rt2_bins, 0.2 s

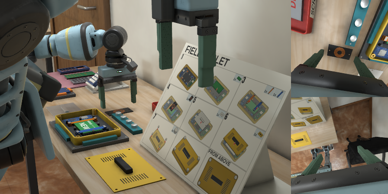R 364 -404 1102, -1 -1 -100, 0 -100 1, 110. L 556 370 796, 0 0 -100, -100 0 0, 96. Base. Camera 21 -1011 1283, 40 87 -31, 90 -43 -3

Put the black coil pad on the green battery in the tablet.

0 128 128 128 128 128 128 0 128 128 119 128 128 128 33 128 128 128
